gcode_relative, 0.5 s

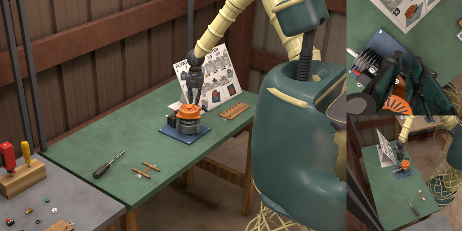R 694 -270 137, 1 0 -100, -92 -40 -1, 17. Base. Camera -508 1473 1279, 53 -69 -50, -79 -61 0

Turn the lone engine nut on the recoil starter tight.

G91 G1 X-0.4 Y4.0 Z0.3 A-0.1 B0.2 C-0.2 S14.5
M100 (base) -0.2 0.0 -0.1
